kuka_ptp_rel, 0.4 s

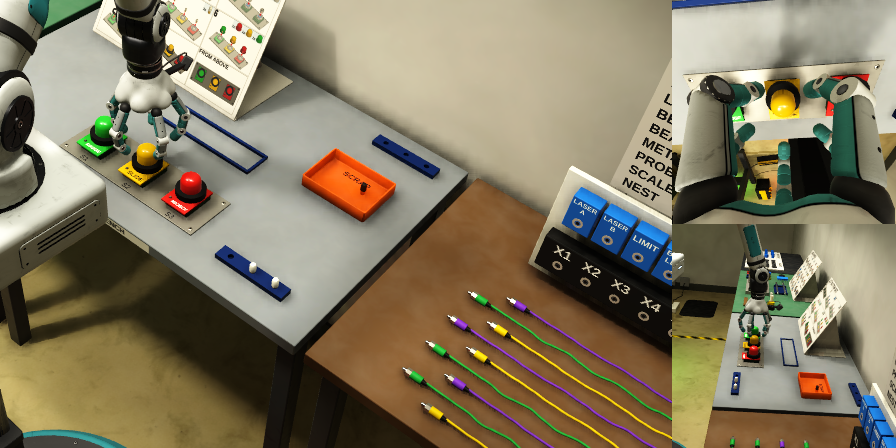R joints -23 46 114 -1 20 168, 482 177 95, 0 -1 -100, -82 -58 1, 81, tips 0 -49 146, 47 -16 147, 29 40 147, -28 39 147, -46 -15 147. Torso joints 881. Base. Camera -356 -773 1214, 59 36 -72, 63 -77 13

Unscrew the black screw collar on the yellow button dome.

PTP_REL {A1 -0.19, A2 0.76, A3 -0.42, A4 0.01, A5 -0.33, A6 0.17}
GRIP(79.9)
SET_thumb({thumb_x 0.0, thumb_y 0.9, thumb_z 0.1})
SET_index({index_x -1.6, index_y 0.5, index_z 0.0})
SET_middle({middle_x -0.9, middle_y -1.5, middle_z 0.0})
SET_ring({ring_x 1.1, ring_y -1.5, ring_z 0.0})
SET_little({little_x 2.3, little_y 0.2, little_z 0.0})
